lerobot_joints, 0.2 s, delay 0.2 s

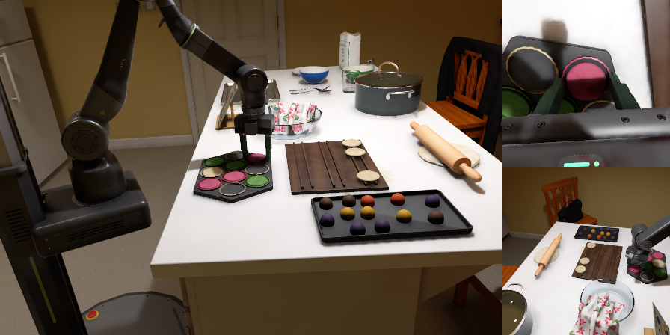R joints 9 37 93 0 50 -57, 507 -135 30, -1 0 -100, 75 -66 0, 61. Torso joints 441. Base. Camera 55 -1146 503, 36 83 -42, 90 -42 -7
{"j1.pos": 8.6, "j2.pos": 37.1, "j3.pos": 93.3, "j4.pos": -0.4, "j5.pos": 49.9, "j6.pos": -57.0, "grip.pos": 56, "t1.pos": 441.3, "forward.pos": 0.0, "left.pos": 0.0, "turn_left.pos": 0.0}

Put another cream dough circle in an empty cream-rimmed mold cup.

{"j1.pos": 8.7, "j2.pos": 37.3, "j3.pos": 93.2, "j4.pos": -0.4, "j5.pos": 49.8, "j6.pos": -57.1, "grip.pos": 62, "t1.pos": 441.3, "forward.pos": -0.1, "left.pos": -0.1, "turn_left.pos": 0.0}
